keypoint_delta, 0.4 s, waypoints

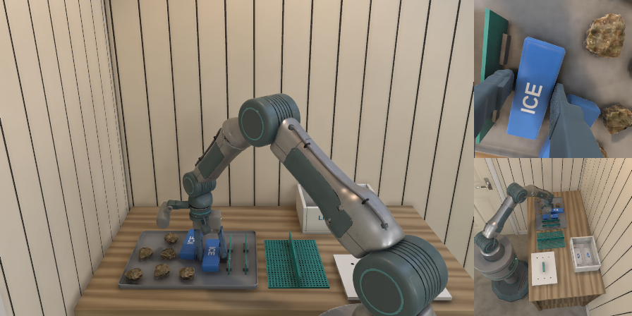R -119 730 1100, -1 100 1, -100 -1 2, 57. Base. Camera 755, -1 35 94, 100 2 0

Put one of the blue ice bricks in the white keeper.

R499500501484500498518501498
